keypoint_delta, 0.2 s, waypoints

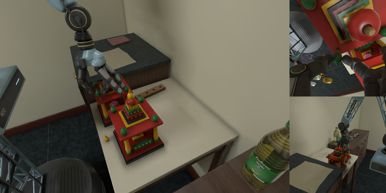R -233 394 545, 2 98 -19, 100 -3 -8, 20, tips 0 -24 176, 30 103 172, 0 20 178, -30 109 169. Base. Camera 1364, -4 63 77, 100 7 0

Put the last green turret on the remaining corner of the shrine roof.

R500501500515498499485500502t500503499i500504497m500496499r500506495 B500500500
